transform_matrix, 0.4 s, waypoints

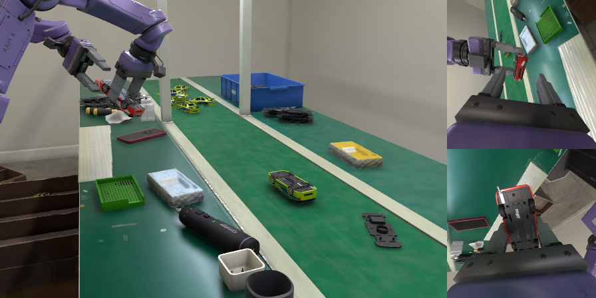R 519 -233 209, -10 50 -86, -99 5 15, 58. L 530 -147 251, -13 -83 -55, -9 56 -82, 64. Camera -355 -985 419, 85 43 -31, 45 -89 -1
right matrix: -0.118 -0.988 -0.103 0.519 -0.867 0.052 0.495 -0.233 -0.484 0.148 -0.863 0.209; gripper: 0.058
left matrix: -0.988 -0.095 -0.125 0.530 0.052 0.558 -0.829 -0.147 0.148 -0.825 -0.546 0.251; gripper: 0.064

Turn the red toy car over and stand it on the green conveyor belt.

right matrix: -0.118 -0.988 -0.103 0.520 -0.867 0.052 0.496 -0.234 -0.485 0.148 -0.862 0.208; gripper: 0.048
left matrix: -0.988 -0.094 -0.124 0.520 0.051 0.558 -0.829 -0.213 0.147 -0.825 -0.546 0.209
